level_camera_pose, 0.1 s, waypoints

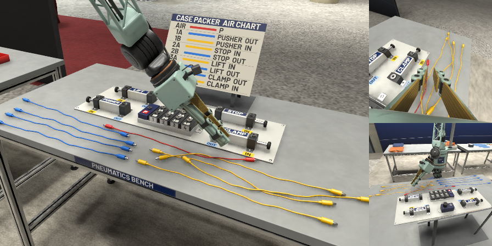R 124 470 759, 68 73 -8, -13 2 -99, 21. Camera 567, 1 49 87, 100 -3 0
R531617440568573492487502401021

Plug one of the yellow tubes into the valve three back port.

R534622441571571497495501400021
